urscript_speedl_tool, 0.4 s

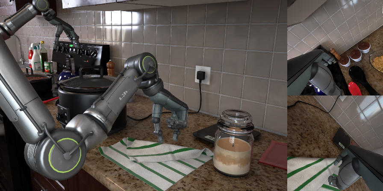R 79 336 740, 1 97 -25, 83 13 54, 24, tips 18 27 148, 18 85 149, 8 52 88, -12 48 79, -25 46 70. L -431 97 1428, 0 100 0, -74 0 -68, 114, tips 18 13 147, 25 -124 148, 5 -124 149, -15 -125 145, -33 -123 122. Camera 403, 0 26 97, 100 0 0

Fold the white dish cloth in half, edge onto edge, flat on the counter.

speedl(in_tool([0.064, -0.135, 0.010, -0.24, 0.24, -0.58]), a=5) # right
rq_move(201) # right
set_thumb([0.000, 0.000, 0.000]) # right
set_index([0.000, 0.000, 0.000]) # right
set_middle([0.000, 0.000, 0.000]) # right
set_ring([0.000, 0.000, 0.000]) # right
set_little([0.000, 0.000, 0.000]) # right
speedl(in_tool([0.000, 0.000, 0.000, 0.00, 0.00, 0.00]), a=5) # left
rq_move(0) # left
set_thumb([0.000, 0.000, 0.000]) # left
set_index([0.000, 0.000, 0.000]) # left
set_middle([0.000, 0.000, 0.000]) # left
set_ring([0.000, 0.000, 0.000]) # left
set_little([0.000, 0.000, 0.000]) # left
